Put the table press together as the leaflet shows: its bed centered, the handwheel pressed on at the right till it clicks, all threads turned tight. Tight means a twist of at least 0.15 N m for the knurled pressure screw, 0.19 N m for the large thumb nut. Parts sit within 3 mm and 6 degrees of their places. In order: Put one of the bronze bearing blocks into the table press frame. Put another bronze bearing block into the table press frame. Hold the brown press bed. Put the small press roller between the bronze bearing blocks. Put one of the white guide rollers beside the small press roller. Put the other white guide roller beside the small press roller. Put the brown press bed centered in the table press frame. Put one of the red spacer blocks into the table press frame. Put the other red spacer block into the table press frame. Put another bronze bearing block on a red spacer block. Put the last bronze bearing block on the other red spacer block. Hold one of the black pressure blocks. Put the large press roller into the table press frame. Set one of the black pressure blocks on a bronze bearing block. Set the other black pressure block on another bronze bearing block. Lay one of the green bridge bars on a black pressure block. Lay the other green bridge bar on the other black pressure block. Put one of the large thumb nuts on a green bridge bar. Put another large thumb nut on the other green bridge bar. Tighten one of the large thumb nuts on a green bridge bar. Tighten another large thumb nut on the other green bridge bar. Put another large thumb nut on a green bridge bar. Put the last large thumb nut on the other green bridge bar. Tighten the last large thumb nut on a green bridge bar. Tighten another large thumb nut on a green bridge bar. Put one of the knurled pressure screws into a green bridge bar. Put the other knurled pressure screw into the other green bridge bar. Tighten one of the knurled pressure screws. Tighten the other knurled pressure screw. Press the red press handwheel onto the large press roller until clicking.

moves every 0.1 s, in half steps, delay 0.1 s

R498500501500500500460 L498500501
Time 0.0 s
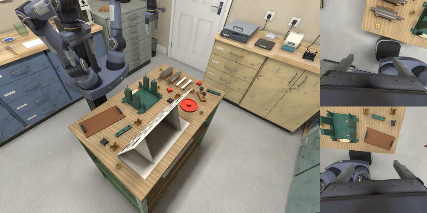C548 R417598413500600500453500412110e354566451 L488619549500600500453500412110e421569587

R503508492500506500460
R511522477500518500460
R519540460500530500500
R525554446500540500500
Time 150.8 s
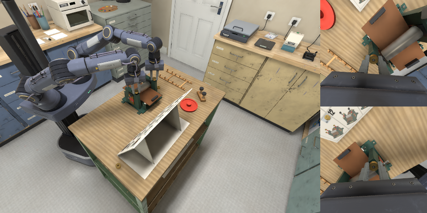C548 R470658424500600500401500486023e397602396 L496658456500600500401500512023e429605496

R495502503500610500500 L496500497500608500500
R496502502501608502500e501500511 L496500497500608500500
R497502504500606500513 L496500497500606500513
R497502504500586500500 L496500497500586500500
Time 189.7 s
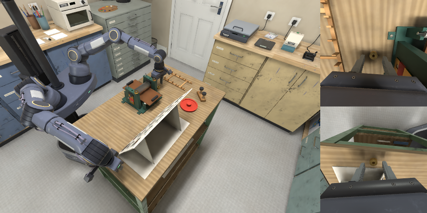C548 R456687325510598519412500547048e381625352 L504688475500600500432500427048e434612507

R501524506500500500468 L497524504500500500468
R500512504 L496514502
R497506504
L498500501
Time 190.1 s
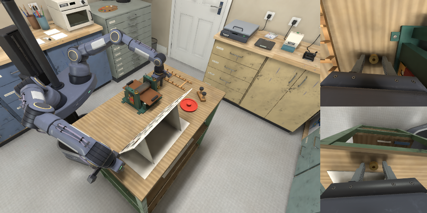C548 R456692326510598519412500547045e381627351 L504692475500600500432500427033e434614507

hold
hold
hold
hold
R491484495500492500490 L498480501500492500500
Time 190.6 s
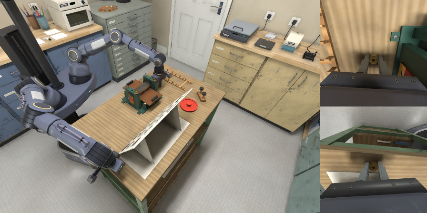C548 R456692326510598519412500547023e381627351 L504692475500600500432500427025e434614507

R480472485500482500500 L498460501500480500500
R463470478500468500500 L498444501499462498500
R445476478500452500500 L496436502500446500500
R432484497500444500500e455472475 L498430501500438500500
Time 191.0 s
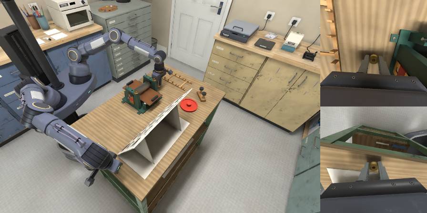C548 R451688322506598520405500530023e378625350 L504684475500600500449500414025e432609506

R428488521500440500500e441456473 L498428501500434500500
R440486546500438500500e449452487 L496430502500436500500
R454482566500434500500e463456498 L496430502500434500500
R472478576500434500500 L495432503500434500500
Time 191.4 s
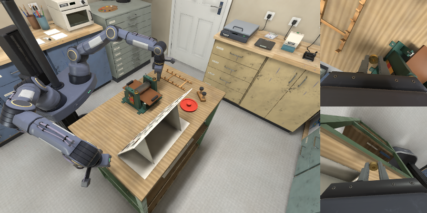C548 R437685328497598520401500484023e366614346 L504668475500600500496500400025e430605503

R485474580500434500500 L491430500500434500500
R494470585501432502500 L486430498500434500500
R502468583501432502500 L480432496500434500500
R506468577500434500500 L476436496500434500500
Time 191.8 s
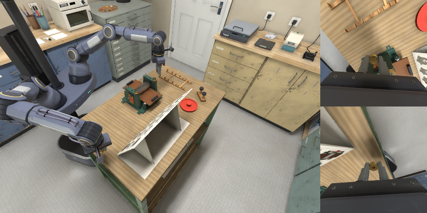C548 R435680345487598516421500438023e367607350 L502654475500600500544500410025e427601500

R509466580500432500500e525490524 L468438493500434500500
R510466577500432500500e526496523 L457448489500436500500
R512468576500434500500e528494526 L448458485500436500500e467458509
R513468578500432500500e530492530 L443470483500436500500
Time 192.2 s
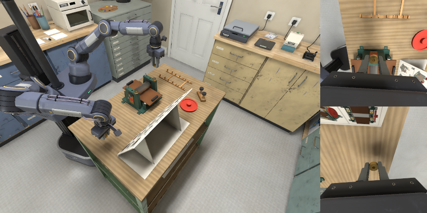C548 R437673362481598508462500407023e371604356 L494642472500600500581500441025e420592501

R512468576500434500500e530492530 L444486485500440500500
R515466577500432500500e532494534 L449504487498446501500
R515468577500432500500e532496535 L462522489500452500500
R515468577500432500500e532496535 L475538494500452500500
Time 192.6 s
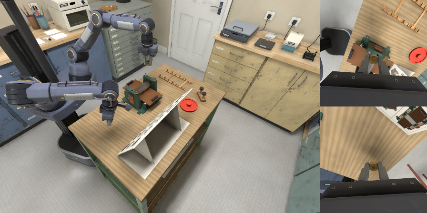C548 R441666378479598497512500401023e378603362 L483640469500600500598500480025e412584504

R515468577500432500500e531496536 L485548496500452500500
R514466575500434500500e530496539 L493546499500466500500
R517468576500434500500e529498542 L496540502500482500500
R517468576500432500500e530498543 L498522501
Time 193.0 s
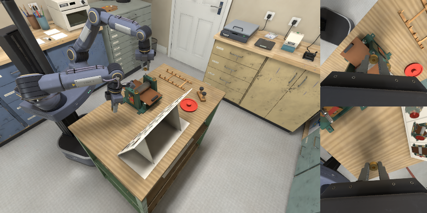C548 R445659395483598487560500420023e384601371 L481650468500600501600500509025e411583503

R516468575500434500500 L498506501
R516466579502432499500e520484555
R516468579502432499500
R517468578499432498500
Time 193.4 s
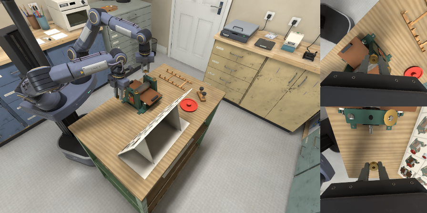C548 R449652412491598481591500459023e388599382 L481652468500600501599500511025e411584503

R517472578499434498500
R517476578500434500500
R514482575500436500500
R512494563502446499500
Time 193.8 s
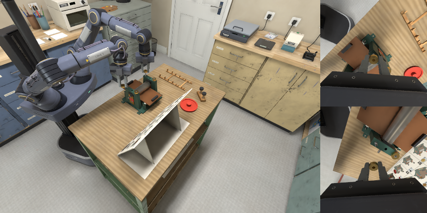C548 R453647429501598479600500509023e393599392 L481652468500600501599500511025e411584503

R509508547502460499500
R507524523500474500500e514520502
R502532504499486498500
R500522496
